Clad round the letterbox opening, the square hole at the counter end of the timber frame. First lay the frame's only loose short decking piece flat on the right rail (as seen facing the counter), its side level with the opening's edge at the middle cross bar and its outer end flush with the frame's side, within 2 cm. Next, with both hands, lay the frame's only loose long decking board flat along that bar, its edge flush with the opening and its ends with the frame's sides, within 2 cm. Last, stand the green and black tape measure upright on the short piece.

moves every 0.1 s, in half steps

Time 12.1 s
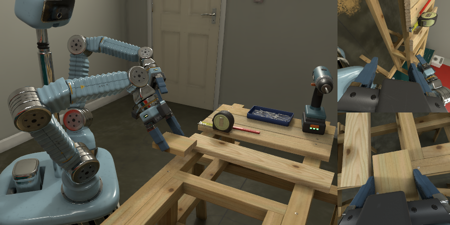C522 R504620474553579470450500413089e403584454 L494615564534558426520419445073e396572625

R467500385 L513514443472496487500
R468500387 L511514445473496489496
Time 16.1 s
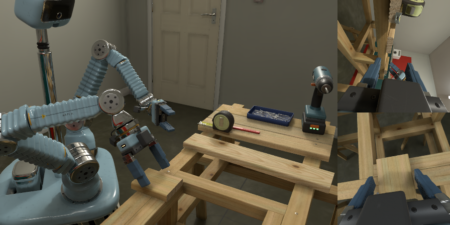C522 R492623435553579469450499413094e385598445 L504626528546500411501400500059e426577619

R566454520502502501500e572454510 L513500490501506498500
R594478527e593448516 L514502489501506498500
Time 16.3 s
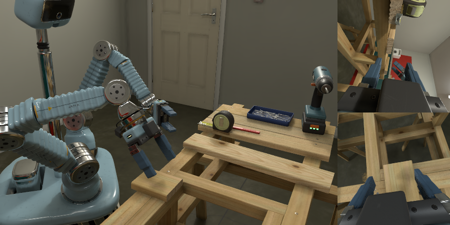C522 R498618437552579469450500413094e391594446 L505626527544501410500400500056e428578619

R610492530e602444526 L516502487498506499500
R610496530500502500500e602446539 L514502483498506499500
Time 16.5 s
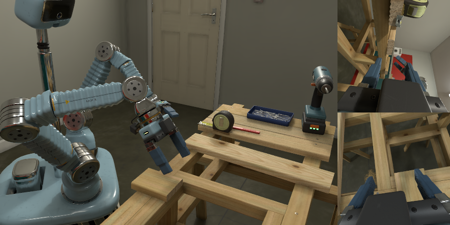C522 R509617440552580469449500414094e401588448 L507627526543500410500400500056e430579618

R610498530e603448548 L514502480500508500500
R611500531500502500500e606452560 L512502479500508500500
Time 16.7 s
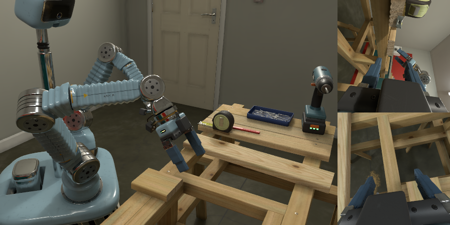C522 R520617443551581469449500414094e411583453 L508627523540500408500400500056e433580617

R610500530500502500500 L510502478500506500500
R610500530501502498500 L509502476500506500497
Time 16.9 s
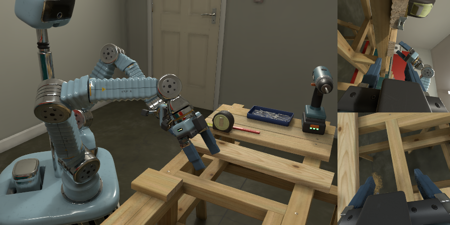C522 R528618445550581469448499414094e422578460 L509628522539500408500400500056e436582616

R610498530501502498500 L509502476500506500500
R610498530500502500500 L509502479500506500500
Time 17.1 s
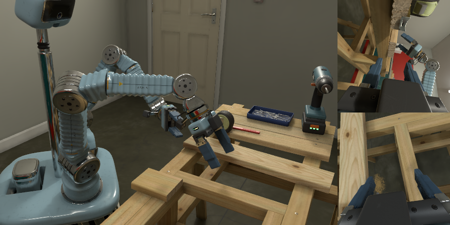C522 R542618448549581469447500415094e432575469 L511629519536500407500400500053e438583615

R611496528500502500500 L506502479500506500500
R611498528500502500500 L505502481500506500500
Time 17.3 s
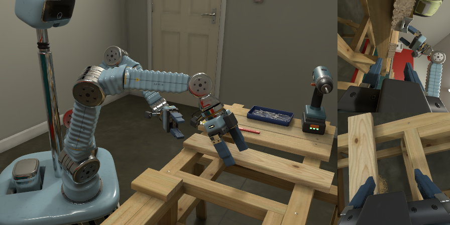C522 R553618451549582469447500415094e445574480 L512629517534500406500400500053e440584614

R611498528501502498500 L502502481500506500500
R609502527501502498500 L502500481498506499500
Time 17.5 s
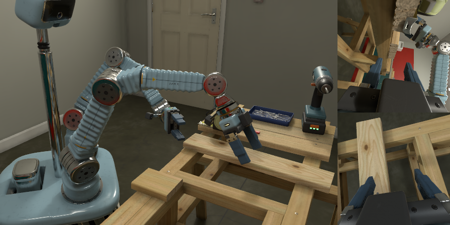C522 R564618454548582469446500416094e457578487 L512630515532500405500400500053e442585613

R602504526 L503500484
R583514521500502500500 L501500486500504500500
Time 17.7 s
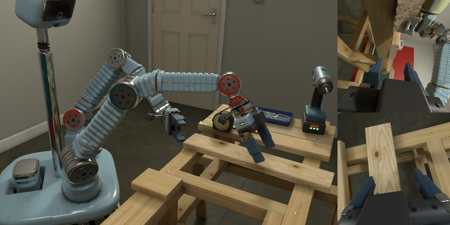C522 R572619456548582469446500416094e469585491 L513630513531500405500400500053e443586612

R557528515 L500498487501504498500
R533532506 L500498490
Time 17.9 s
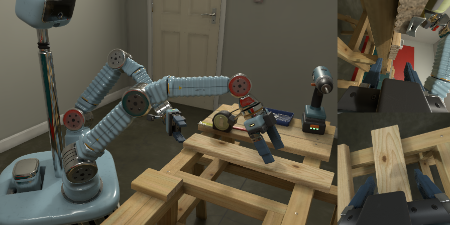C522 R581621459547583469445500417094e476591493 L513630511529500404500400500053e444586611

R513520503 L499498494500502500500
hold
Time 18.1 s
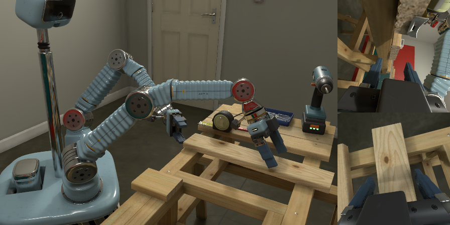C522 R583624459547582469445500417094e478592493 L513630511529500404500400500053e445587611

hold
hold
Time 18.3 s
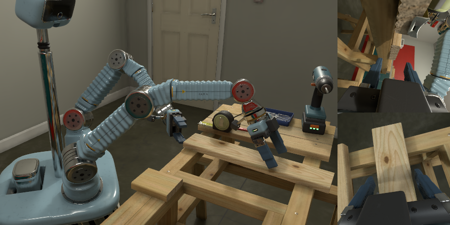C522 R583625459548582469445500417094e478592493 L513630511528500404500400500053e445587611

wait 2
R497494503
R496494505
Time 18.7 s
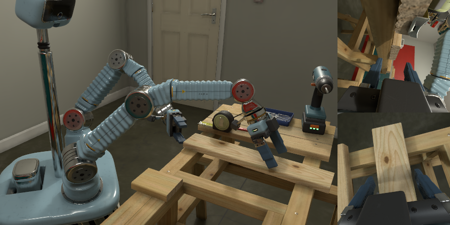C522 R583624459548582469445500417094e478592493 L513630511528500404500400500053e445587611

hold
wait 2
R499498502 L498496499
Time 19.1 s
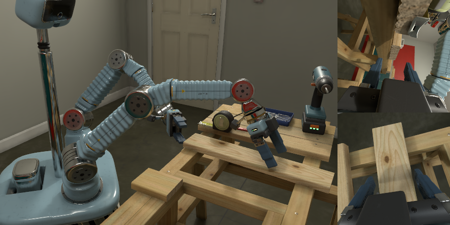C522 R583624459548582469445500417094e477591493 L513630511528500404500400500053e445587611

R501500498 L501496496
R504502498 L502496491
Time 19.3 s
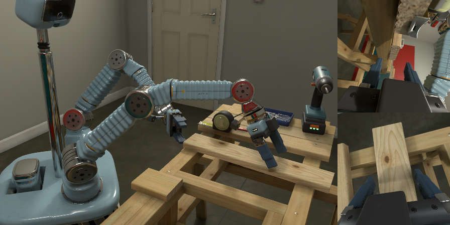C522 R583625459548582469445500417094e478592493 L513630510528500404500400500053e445587610

R505502497 L502498488
R503504497 L502498488500498500493
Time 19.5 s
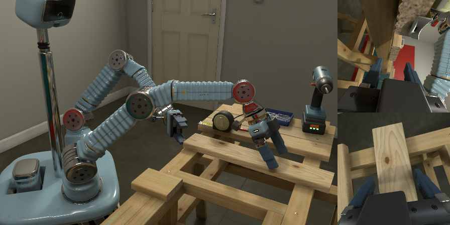C522 R584625459548582469445500417094e478593493 L514630509528500404500400500053e446587610

R503504497 L503496490
R501504498 L503496490
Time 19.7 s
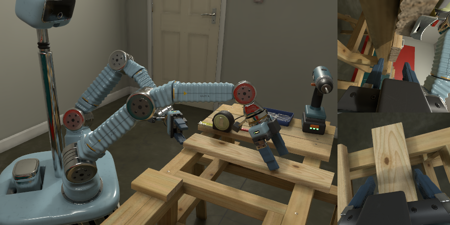C522 R584626458547582469445500417094e479593493 L514630508529500404500400500046e446587609

R500504500 L503496490
R500502500 L502498488498500499496
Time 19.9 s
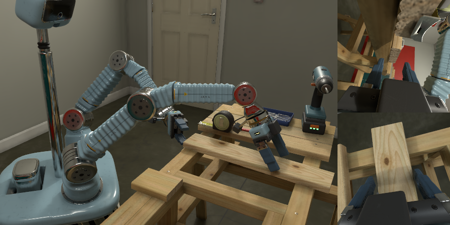C522 R584627458547582469445500417094e479593493 L515630507529500404500400500046e447588608

R500504500 L502496488
R500506500 L500496490
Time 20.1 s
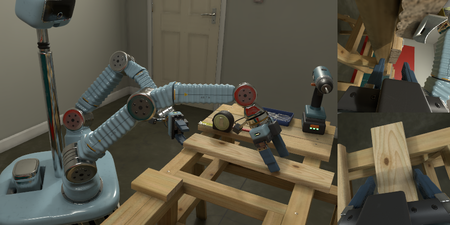C522 R585628458547582469445500417094e479593493 L515631505529500404500400500042e447588607

R497508500 L502496491
R496508502 L502498491
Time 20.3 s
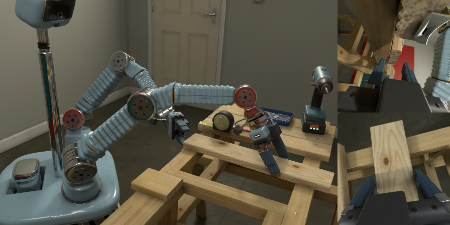C522 R585629458548582469445500417094e479593493 L515630504529500404500400500042e448588607

R496508502 L503498490
L501496493
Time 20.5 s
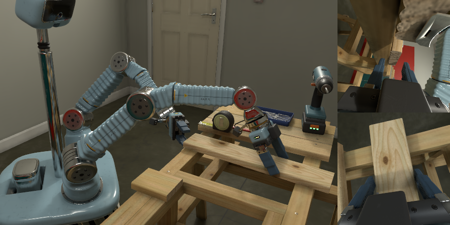C522 R585630458548582469445500417094e479593493 L516630503529500404499400500042e448589606

R497500500
hold
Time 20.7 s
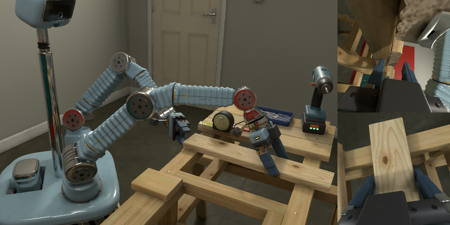C522 R585630458548582469445500417094e479593493 L516630503529500404500400500042e448589606

R499496502498500499476
hold
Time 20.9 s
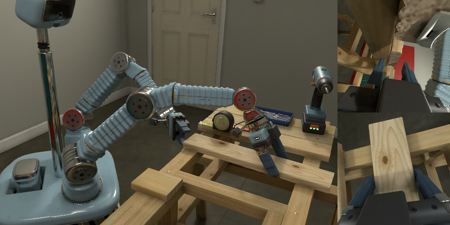C522 R585631458548582468445500417092e478592493 L516630503529500404500400500042e448589606

hold
hold
R496496502
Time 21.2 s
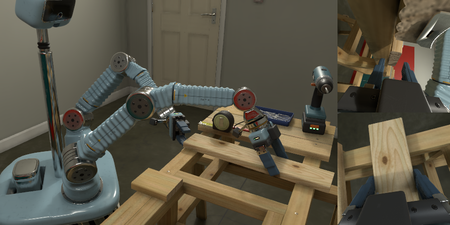C522 R585631458548582468445500417090e478592493 L516630503529500404500400500042e448589606

R492496504
R488496508
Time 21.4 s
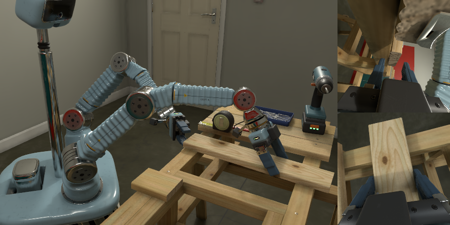C522 R584631458548582468445500417090e478592493 L516630503529500404500400500042e448589606

R487496510
R487496510
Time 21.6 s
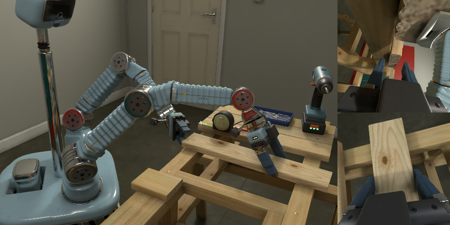C522 R583631459548582468445500417090e477591494 L516630503529500404500400500042e448589606

R487496507
R485496509
